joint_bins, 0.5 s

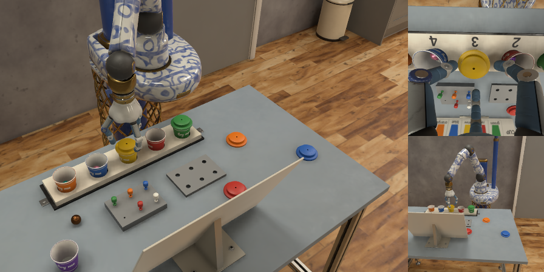R joints 33 26 -7 112 5 42 -105, 390 -269 104, 1 0 -100, 47 88 0, 73, tips 0 -45 146, 38 22 147, -38 22 147. Torso joints 581. Base. Camera 1257 -663 949, -59 46 -66, 59 81 4

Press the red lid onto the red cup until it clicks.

94 143 143 94 118 146 149 154 128 128 128 128 128 128 128 128 128 128 128 128 128
